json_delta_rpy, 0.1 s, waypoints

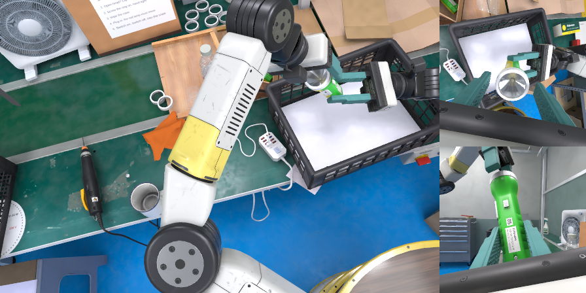R 646 64 291, 7 97 25, 96 -13 24, 38. L 629 119 387, 15 -48 -87, -42 -82 38, 75. Camera 234 335 976, 45 2 -89, -22 -97 -13

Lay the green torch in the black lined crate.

{"right": {"position": {"x": 0.0, "y": -0.3, "z": 0.3}, "rotation": {"roll": 0.1, "pitch": -0.2, "yaw": -0.1}, "grip": 0.26}, "left": {"position": {"x": 0.3, "y": 0.2, "z": 0.3}, "rotation": {"roll": -0.2, "pitch": 0.2, "yaw": 0.2}}}
